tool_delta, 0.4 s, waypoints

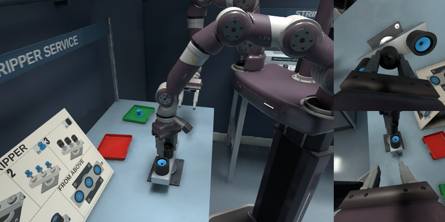R 89 463 878, -18 70 -69, -98 -4 22, 52. L 1 534 665, 0 100 0, -79 0 -62, 48. Base. Camera 638, 0 49 87, 100 0 0

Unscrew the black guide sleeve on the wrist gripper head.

R515505521492503514500 L500500500500500391490 B500500500
